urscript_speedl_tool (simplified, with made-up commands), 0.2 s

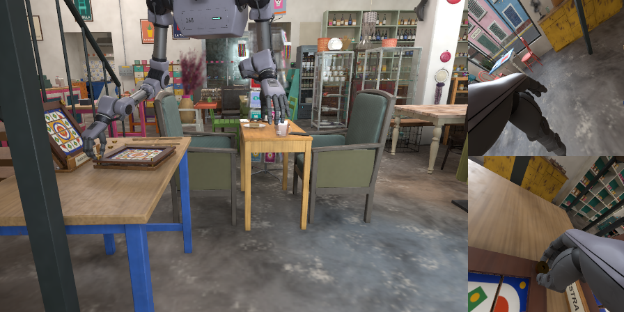R -574 327 1202, 1 100 0, -50 1 -87, 18, tips 14 29 124, 22 64 125, 5 60 125, -12 43 56, -28 40 51. L 118 157 1048, 0 100 0, -20 0 98, 96, tips 15 12 123, 26 -105 124, 5 -106 125, -16 -106 122, -40 -102 103. Base. Camera 1162, 0 27 96, 100 1 0

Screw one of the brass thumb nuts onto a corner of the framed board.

right: speedl(in_tool([0.001, -0.001, -0.003, -0.01, -0.01, 1.87]), a=5)
right: rq_move(246)
right: set_thumb([0.000, 0.000, 0.000])
right: set_index([0.000, 0.000, 0.000])
right: set_middle([0.000, 0.000, 0.000])
right: set_ring([0.000, 0.000, 0.000])
right: set_little([0.000, 0.000, 0.000])
left: speedl(in_tool([0.000, 0.000, 0.000, 0.00, 0.00, 0.00]), a=5)
left: rq_move(0)
left: set_thumb([0.000, 0.000, 0.000])
left: set_index([0.000, 0.000, 0.000])
left: set_middle([0.000, 0.000, 0.000])
left: set_ring([0.000, 0.000, 0.000])
left: set_little([0.000, 0.000, 0.000])
set_base([0.000, 0.000, 0.00])
